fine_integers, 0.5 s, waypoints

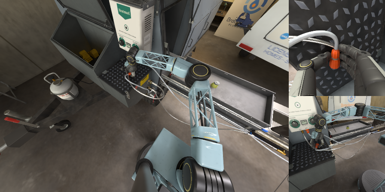R 468 785 1134, 10 33 -94, 36 87 34, 23, tips 0 -29 176, 30 12 179, 0 18 179, -30 24 178. Base. Camera -6 245 1852, 41 31 -86, 61 -80 0
46800,78536,113371,5863,30042,5379,2310,0,-2872,17598,3034,1180,17863,0,1767,17866,-3034,2410,17843,0,0,0

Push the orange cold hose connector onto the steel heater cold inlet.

46799,78532,113357,5860,30043,5376,359,0,16,16480,3034,-266,17166,0,105,17214,-3034,828,17229,-4,0,0
